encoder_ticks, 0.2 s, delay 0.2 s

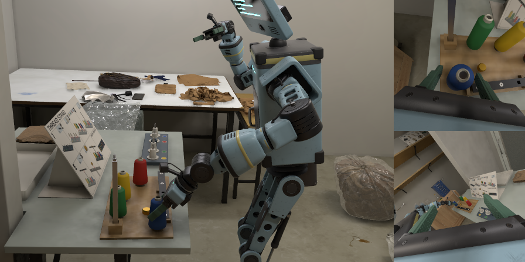R joints 34 59 31 125 -58 73 14, 325 -305 510, 48 87 -13, 77 -49 -41, 110. L joints 55 94 -78 97 -86 18 -6, 419 584 75, 65 -7 -76, -10 -99 0, 76. Torso joints 511. Base. Camera 268 1682 724, 3 -94 -33, -100 -5 5
2437,2721,2400,3470,1386,2878,2202,110,2679,3114,1163,3150,1066,2251,1979,76,511,0,0,2048

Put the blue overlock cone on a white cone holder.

2437,2720,2400,3470,1386,2879,2202,110,2680,3114,1163,3150,1066,2250,1979,36,511,0,0,2048
